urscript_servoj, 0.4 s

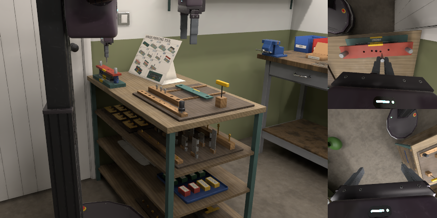R joints 11 129 -3 128 -70 35 130, 336 -371 1235, 0 0 -100, 0 100 0, 110. L joints 95 111 -118 55 -70 11 48, 94 758 989, 0 0 -100, -20 98 0, 11. Torso joints 882. Base. Camera 80 -1381 1361, 17 93 -33, 98 -17 1
servoj([0.1849, 2.2566, -0.0539, 2.2419, -1.2218, 0.6176, 2.2655]) # right
rq_move(1) # right
servoj([1.6555, 1.9442, -2.0534, 0.9673, -1.2205, 0.1979, 0.8359]) # left
rq_move(230) # left
set_torso([0.882])
set_base([0.000, 0.000, 0.0000])

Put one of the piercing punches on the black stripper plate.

servoj([0.1878, 2.2571, -0.0559, 2.2417, -1.2230, 0.6182, 2.2633]) # right
servoj([1.6864, 1.8903, -2.1652, 0.8369, -1.1682, 0.2814, 0.9447]) # left
rq_move(255) # left
set_base([0.000, 0.000, -0.0001])
